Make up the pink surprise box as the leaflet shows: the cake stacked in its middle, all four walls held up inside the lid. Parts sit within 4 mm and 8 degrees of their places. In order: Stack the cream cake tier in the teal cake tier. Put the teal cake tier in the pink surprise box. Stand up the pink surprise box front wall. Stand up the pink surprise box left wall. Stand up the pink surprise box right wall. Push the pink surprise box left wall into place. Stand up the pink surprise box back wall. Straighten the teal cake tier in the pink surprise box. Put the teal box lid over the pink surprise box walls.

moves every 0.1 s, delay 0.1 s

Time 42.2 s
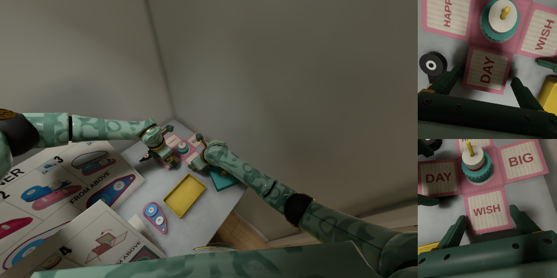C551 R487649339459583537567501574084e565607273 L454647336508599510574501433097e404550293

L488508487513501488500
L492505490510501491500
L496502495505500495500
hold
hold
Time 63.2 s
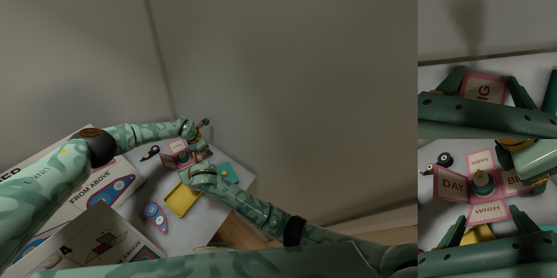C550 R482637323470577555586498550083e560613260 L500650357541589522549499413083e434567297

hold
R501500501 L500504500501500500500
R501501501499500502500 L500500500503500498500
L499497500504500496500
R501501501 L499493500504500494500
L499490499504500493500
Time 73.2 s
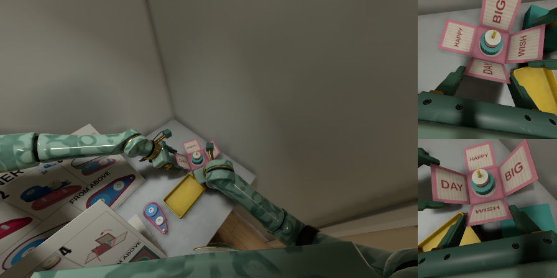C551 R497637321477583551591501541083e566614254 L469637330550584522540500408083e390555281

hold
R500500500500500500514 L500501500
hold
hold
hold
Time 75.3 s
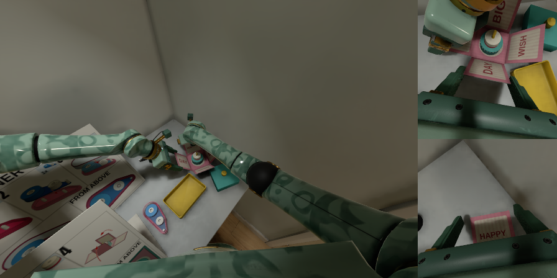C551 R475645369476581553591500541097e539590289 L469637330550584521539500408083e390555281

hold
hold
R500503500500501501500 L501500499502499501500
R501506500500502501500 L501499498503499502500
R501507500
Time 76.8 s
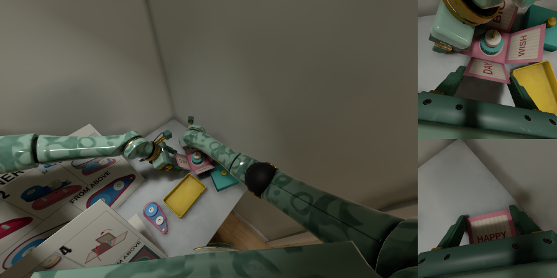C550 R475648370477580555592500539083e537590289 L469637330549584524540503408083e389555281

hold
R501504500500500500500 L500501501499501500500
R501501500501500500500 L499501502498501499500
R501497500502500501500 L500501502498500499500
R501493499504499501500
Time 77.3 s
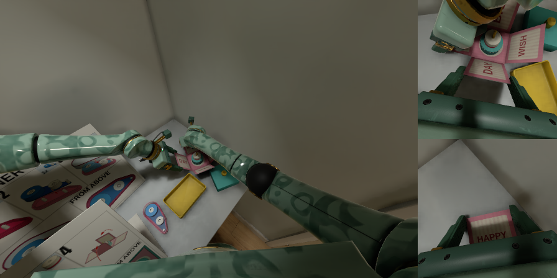C551 R476648369476579556592501538083e538591288 L469637330550584522539500408083e390555281

R500490498505499502500 L500500500
R500489497505500502500
R501490497504500502500
R501490497504500502500
R502490496505500502500
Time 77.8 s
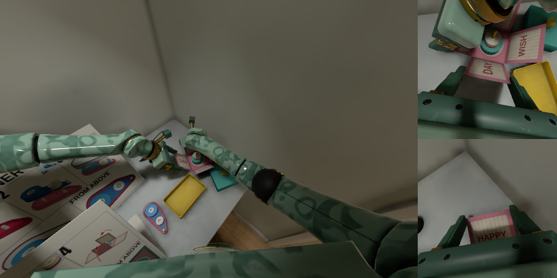C551 R476643369474573563592500539083e543595286 L469637330550584522539500408083e390555281

R502491495505500502500
R502491495504500503500
R502491495504500502500
R502491495505500502500e506509491
R502492494505500502500
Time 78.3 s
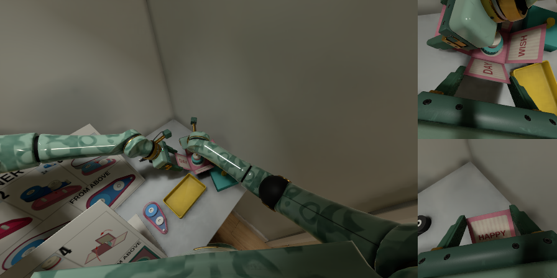C551 R477639366471566569592500539083e548599283 L469637330550584521539500408083e390555281

R503494495504501502500
R502496497
R500501501498501499500
R498508505494501498500
R497513507492501497500
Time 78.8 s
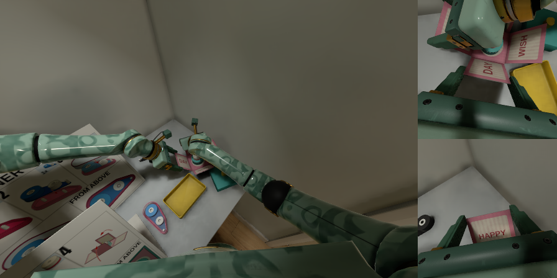C551 R477637366470564570592500539083e550601280 L469637330550584521539500408083e390555281

R497515507492501496500
R498512505493500497514
hold
hold
hold
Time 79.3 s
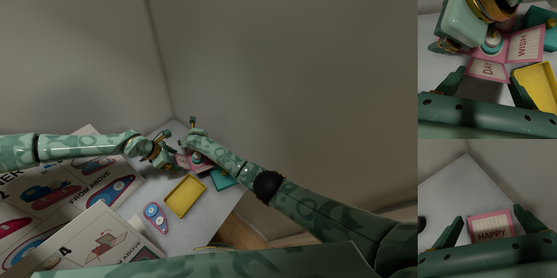C551 R476643368472573563592501539097e544596285 L469637330550584522540500408083e390555281

R499505502498500498500
R497515507493500496500
R496516508492500497500
R498508504
hold
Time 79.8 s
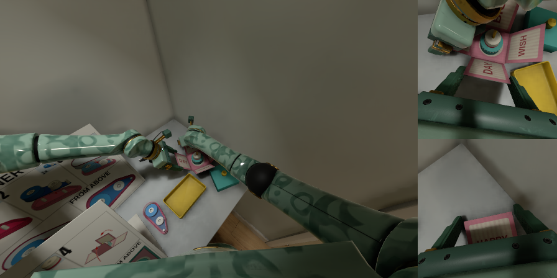C551 R475648371476579557592501539097e538590288 L469637330550584522540500408083e390555281

R501500500500500500500
hold
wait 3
R500499500
hold
hold
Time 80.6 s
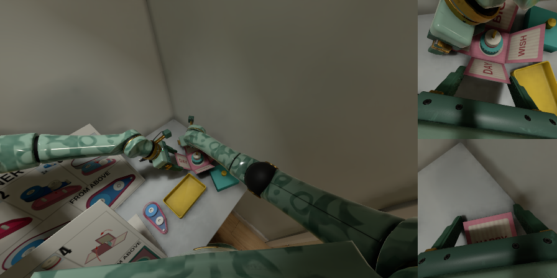C551 R475648371476579557592501539097e537590288 L469637330550584522540500408083e390555281

hold
R500498499500499499500
R500496499
hold
hold
hold
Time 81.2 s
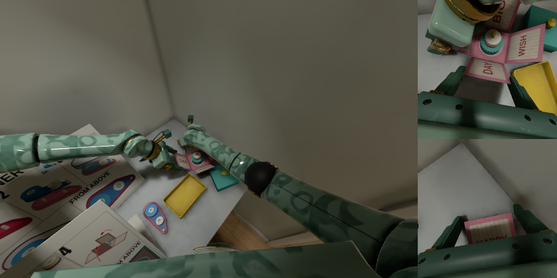C551 R475647371476579556592500540097e538590288 L469637330550584522540500408083e390555281

R500499500501500500483
hold
hold
hold
R501496498
R502489496501500501500
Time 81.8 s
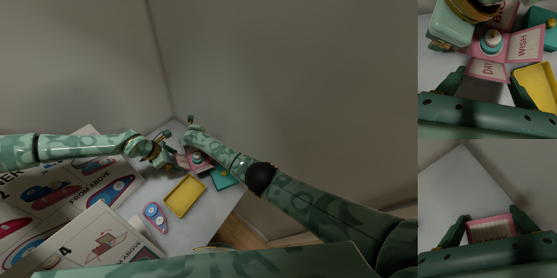C551 R475647371476579557592499540083e538590288 L469637330550584522540500408083e390555281

R503484492
R505481488502500501500
R506480484502500501500
R508482481502500501500
R510486477502500501500
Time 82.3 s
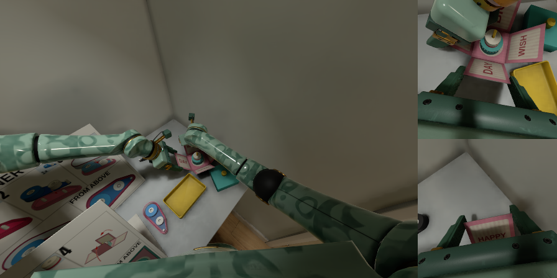C551 R477639366475576560592499539084e545596285 L469637330550584521540500408083e390555281

R511490475502500501500
R511495474502499501500
R510501476502499501500
R509504478
R508507481501499500500
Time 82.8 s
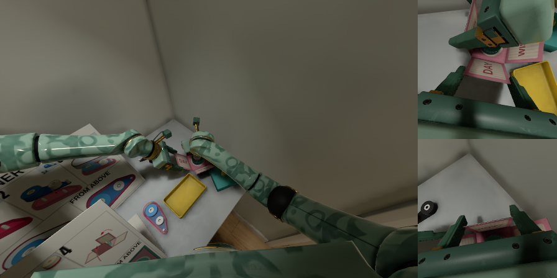C550 R482633354473572564592500539084e554604276 L469637330550584521540500408083e390555281

R505507488
R502505494500500500500
hold
hold
R500500500500500500500
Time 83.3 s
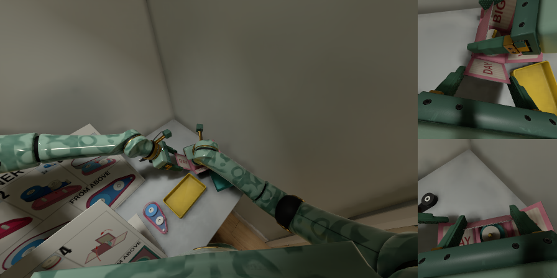C551 R485634349472571565592500539084e558607272 L469637330550584521540500408083e390555281

hold
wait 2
R500500500500500500514
hold
R501499499
R508486491
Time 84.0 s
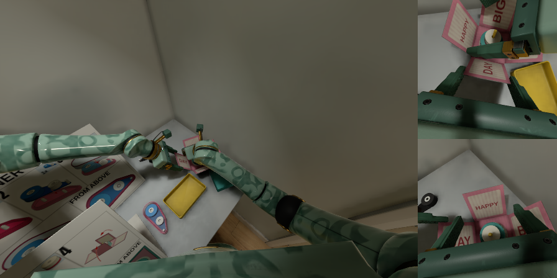C551 R485634349472571565592500539097e558607272 L469637330550584522540500408083e390555281

R518471481499500499500
R529465476
R538466476
R543472474500500500500
R544479470
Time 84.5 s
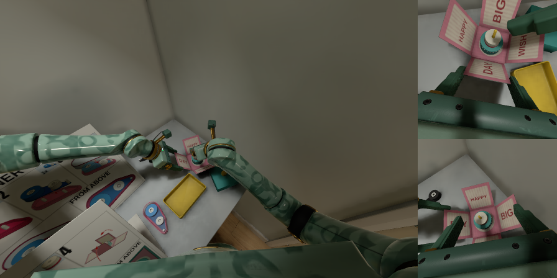C551 R498620339472571565592500540097e566610267 L469637330550584522540500408083e390555281

R541494465501498500500e540505468
R536508461503497501500e550501460
R531521458504496502500e556494455 L499500501500502501500
R526529458504495502500e556487455 L498500503499504502500
R522533459504495502500e551481456 L498501505499505502500
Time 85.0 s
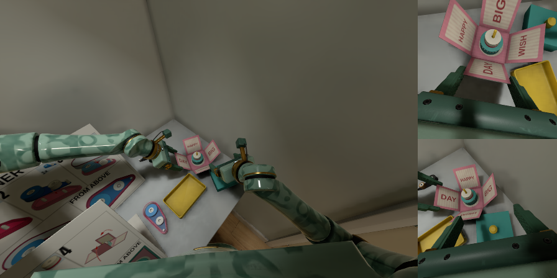C551 R517622319467568566590500544097e589611249 L469637330550584521538500408083e390555281

R522533459504495502500e546477458 L498501505500505503500
R521533458504495502500 L497501505500504503500
R521532459504495502500 L497501505499504503500
R514521472 L496501506499505503500
R506509488 L497501506500505502500
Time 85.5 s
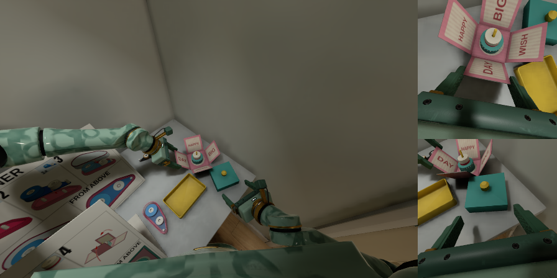C550 R528639298459562567586500552097e612599228 L468637333549586515530500405083e392554283

R500502499501500500500 L497501506500504502500
L497501506500504503500
L498500506500505503500
L498500506500505503500
R500499500 L498501506500505503500
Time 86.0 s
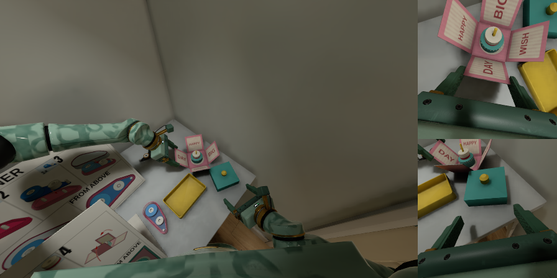C551 R528640297459561568585499552097e613597225 L467637336547588510521500402083e394554285

L498501506500504502500
L498501505500504502500
L498501505500504503500
L498501506500505503500
L498501506500505503500
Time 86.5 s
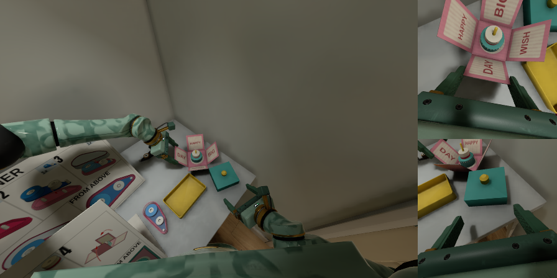C551 R528640297459561568585499552097e614597225 L466637338545589506513500401083e397554287

L498501506500505503500
L498501506500504503500
L498501505500504503500
L499501506500505503500
L499501506500505503500
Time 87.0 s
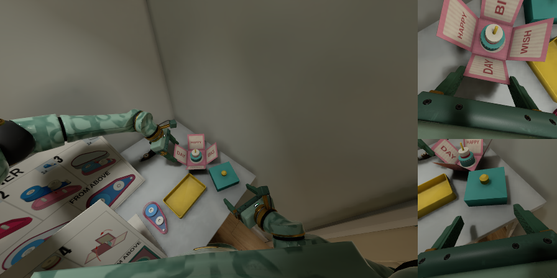C551 R528640297459561568585499552097e614597225 L465637341542591501504500400083e401553290

L499501506500504503500
L498501506500504503500
L498501506500505503500
L499501505501505502500
L499501505501504502500
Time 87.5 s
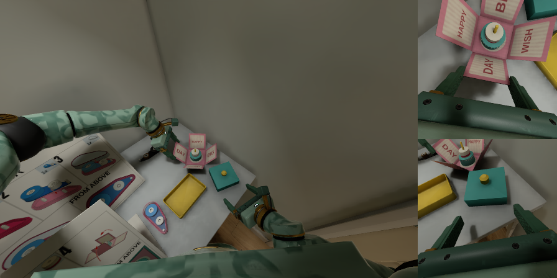C551 R528640297459561568585499552097e614597225 L464637344538592498495500400083e405553292

L499501506500504503500
L499500506500505503500
L499500506501505503500
L499501506501504503500
L500501504500503502500
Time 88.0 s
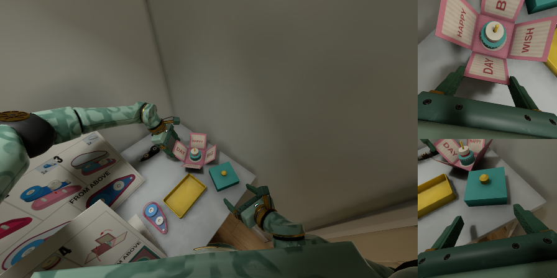C551 R528640297459561568585499552097e614597225 L464637347535594495486500401083e409553294

hold
hold
L500500500500500500500
hold
hold
hold
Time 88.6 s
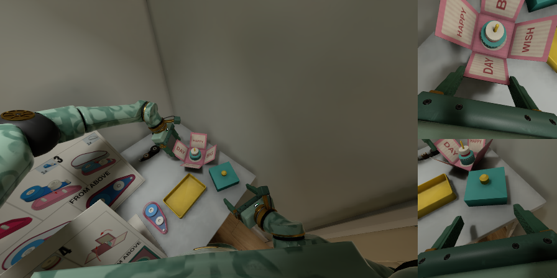C551 R528640297459561568585499552097e614597225 L464637348534594494484500401083e411553295

L500500500500500500514
hold
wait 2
L500499499
L500489499
L499473500501499501488
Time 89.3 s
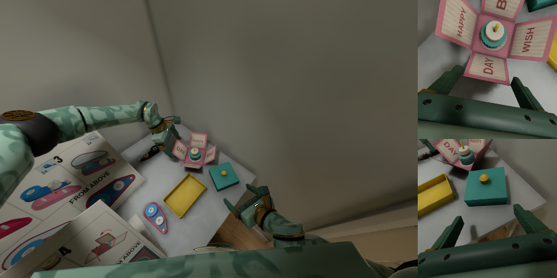C551 R528640297459561568585499552097e614597225 L464637348534594494484500401097e411553295

L509470498500500500500
L524479495499500497475
L537492492499501495500
L541500492499501495500
L531502493
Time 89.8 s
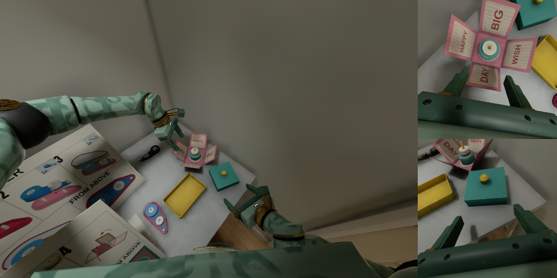C551 R528640297459561568585499552097e614597225 L472627346537593494484500401067e411548296

L515501497500500498500
hold
hold
hold
hold
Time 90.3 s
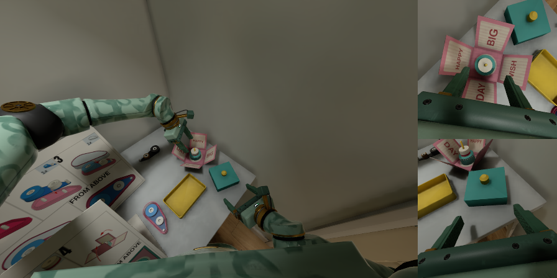C551 R528640297459561568585499552097e614597225 L481628345540591493483500401067e414550297

L505518501
L509536502
L511538500
L510528499
L509523499
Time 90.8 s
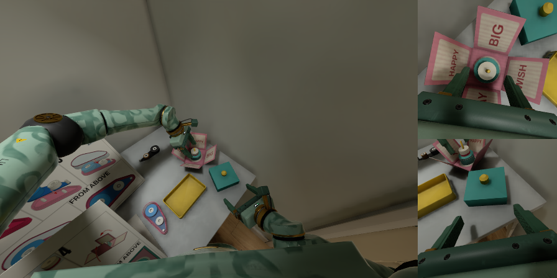C551 R528640297459561568585499552097e614597225 L484640345540591493484500401067e420557297

L509521499
L506513499
hold
L500500499
hold
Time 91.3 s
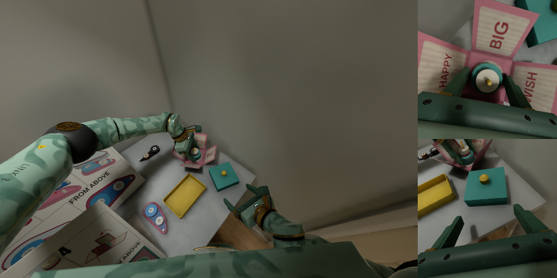C551 R528640297459561568585499552097e614597225 L487647344540591493484500401067e425563297

hold
L500500500500499500484
hold
hold
hold
L500499500
